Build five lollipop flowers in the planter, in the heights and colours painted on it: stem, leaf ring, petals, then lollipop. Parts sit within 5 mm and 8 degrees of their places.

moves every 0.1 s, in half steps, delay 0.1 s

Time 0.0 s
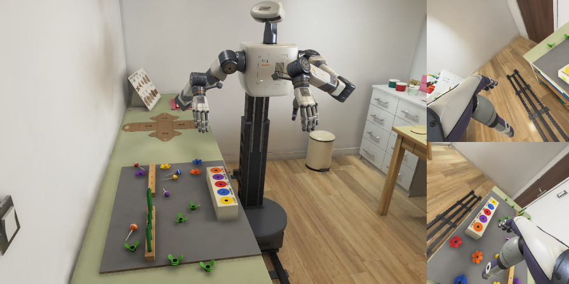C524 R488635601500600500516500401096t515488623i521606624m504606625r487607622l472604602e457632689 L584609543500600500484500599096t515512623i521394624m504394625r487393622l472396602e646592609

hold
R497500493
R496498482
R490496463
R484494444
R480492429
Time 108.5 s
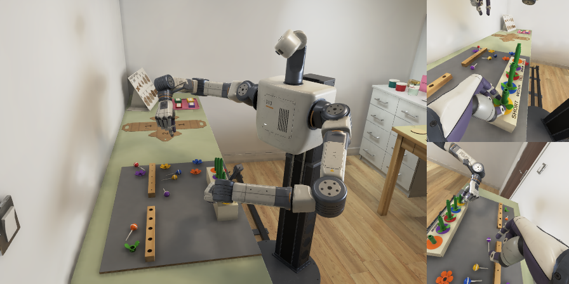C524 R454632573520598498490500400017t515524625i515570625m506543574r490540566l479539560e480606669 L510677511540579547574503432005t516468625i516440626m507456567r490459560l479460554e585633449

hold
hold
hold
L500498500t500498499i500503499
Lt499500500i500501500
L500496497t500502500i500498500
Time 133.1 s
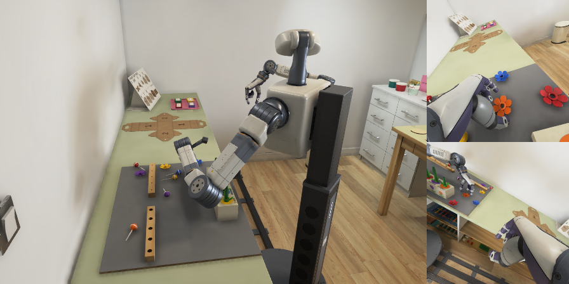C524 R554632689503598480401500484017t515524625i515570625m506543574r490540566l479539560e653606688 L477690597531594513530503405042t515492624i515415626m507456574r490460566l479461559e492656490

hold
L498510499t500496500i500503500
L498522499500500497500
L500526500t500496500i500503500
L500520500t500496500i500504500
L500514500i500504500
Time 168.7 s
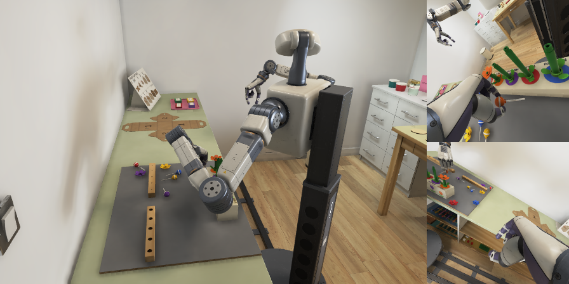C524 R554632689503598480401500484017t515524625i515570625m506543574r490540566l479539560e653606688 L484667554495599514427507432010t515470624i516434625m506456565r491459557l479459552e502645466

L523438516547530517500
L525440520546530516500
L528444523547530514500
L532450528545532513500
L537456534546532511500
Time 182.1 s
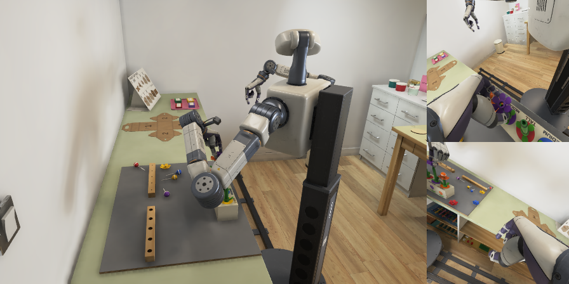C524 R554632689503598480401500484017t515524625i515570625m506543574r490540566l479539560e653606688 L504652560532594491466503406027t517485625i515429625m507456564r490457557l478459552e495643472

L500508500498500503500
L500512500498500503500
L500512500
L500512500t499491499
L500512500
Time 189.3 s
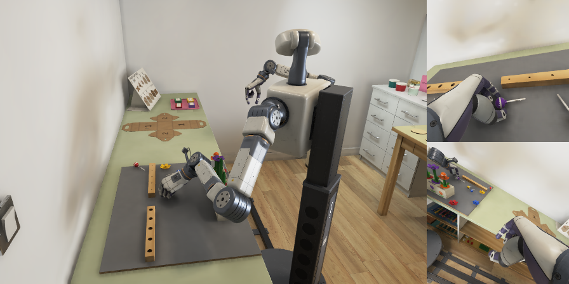C524 R555632689503598480401500484017t515524625i515570625m506543574r490540566l479539560e653606688 L448695544473592529585509551016t516476625i515434626m507456574r490460566l479461560e515653466

L500500500t500495500i501506500
Lt500497499i500504499
Lt501493498i501507497m500500498r500500498l500500499
Lt501491498i501509497m500500497r500500497l501500497
Lt501490498m500500497
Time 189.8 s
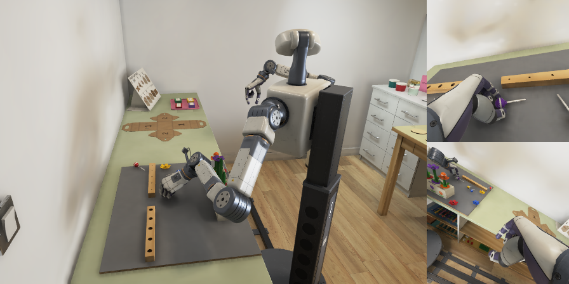C524 R554632689503598480401500484017t515524625i515570625m506543574r490540566l479539560e653606688 L448695544473592529585509551012t515474625i515437625m507456573r490460565l479461559e515653466

L500496500m500500497r500500497l501499497
L500492500m500500497r500500497
L500478500500502500500m500500497l500500498e487486493
L500462500498504499500m500500497r500500497l500500498e481478489
L500442500497508498500e475468487
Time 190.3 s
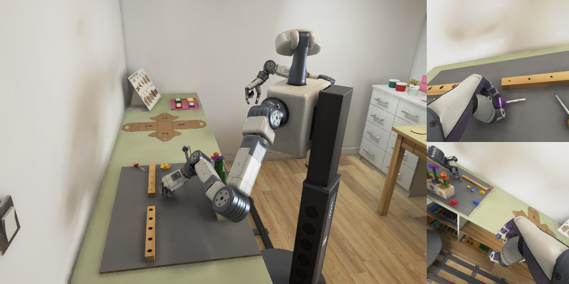C524 R555633689503598480401500484017t515524625i515570625m506543574r490540566l479539560e653606688 L448691544473592529586509551012t515474625i515437626m507456569r490460561l479460555e514652466

L499424502496512499500m500500497r500499497l500499498e467458484
L499410502493520500500
L500408500488530496500m500500497l500499498
L498410499484540496500
L499416502481550499500m500499498r500499499
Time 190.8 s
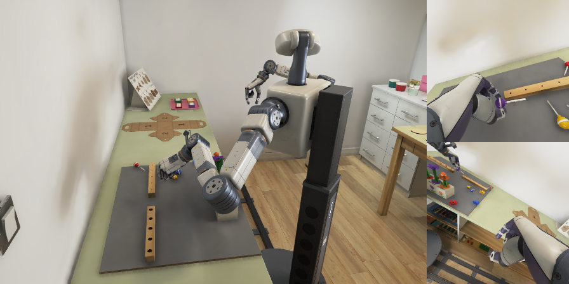C524 R554633689503598480401500484017t515524625i515570625m506543574r490540566l479539560e653606688 L448671544480594527594510534012t515474625i515437626m507456565r490459557l478459552e505640461

L499422504480554500500
L502424504479556502500
L504428505479556505500
L505430504480556508500
L505432504480556510500
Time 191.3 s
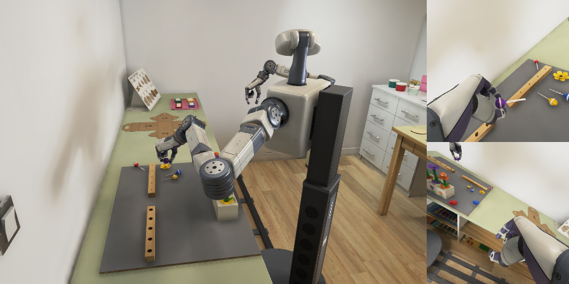C524 R555633689503598480401500484017t515524625i515570625m506543574r490540566l479539560e653606688 L449651545489598516598514484012t515473625i515437626m507455563r490458557l478459551e502621454

L508434503480558510500
L510436503481558513500
L510438503484556516500
L513440502486556517500
L518440503487556518500
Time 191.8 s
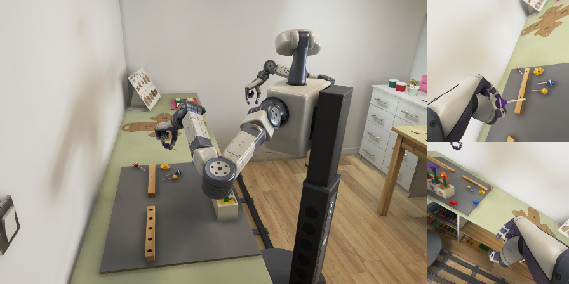C524 R555633689503598480401500484017t515524625i515570625m506543574r490540566l479539560e653606688 L451634545483598506575517436012t515473625i515437626m507455563r490458557l478459551e503621453

L522442504489558519500
L525446506490558520500
L530448507493556520500
L535452506495556521500
L538456505498556520500e499504502
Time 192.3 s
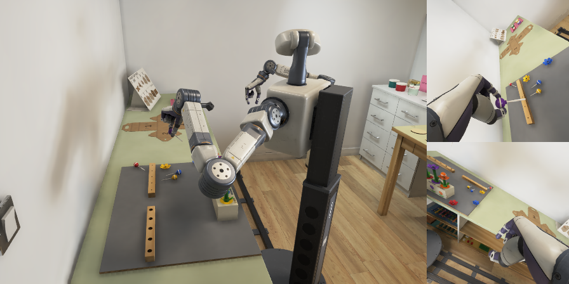C524 R554632689503598480401500484017t515524625i515570625m506543574r490540566l479539560e653606688 L457619547470595510531520407012t515473625i515437626m507455563r490458557l478459551e502621454

L543460506499558522500e499504502
L549466508502558521500
L551472507503556520500
L553478509505556521500
L553484509508556520500
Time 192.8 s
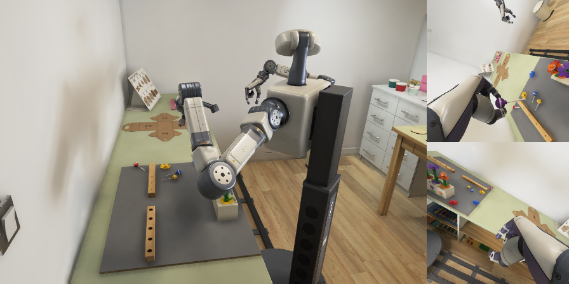C524 R554632689503598480401500484017t515524625i515570625m506543574r490540566l479539560e653607688 L469610549461588528478521405012t515473625i515437626m507455563r490458557l478459551e501623455

L557488509509558519500
L557492509510558517500
L557498509513556517500
L557504509514556515500e503522510
L556510511515558513500e501520508
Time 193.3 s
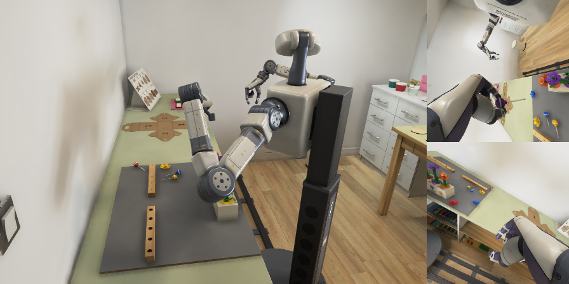C524 R554632689503598480401500484017t515524625i515570625m506543574r490540566l479539560e653607688 L484607553468577555431521431012t515473625i515437626m507455563r490458557l478459551e501629458

L556516511516558512500e500520510
L553524511517556510500
L550534509519556508500
L541544508520556507500
L533556506519558504500
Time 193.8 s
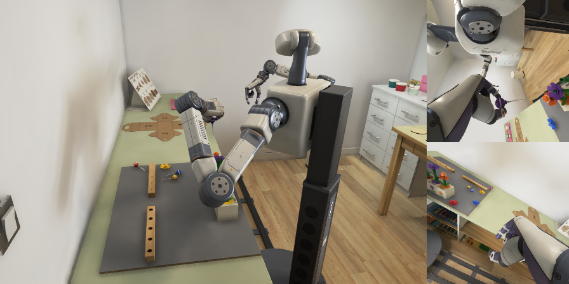C524 R555632689503598480401500484017t515524625i515570625m506543574r490540566l479539560e653606688 L499613556495565576405520477012t515473625i515437626m507455563r490458557l478459551e501636461

L520566507519558504500e498526520
L509574504520556502500e494524523
L503576502517546500500e498526523
L502570501510526500500e510528517
L502558501502512501500
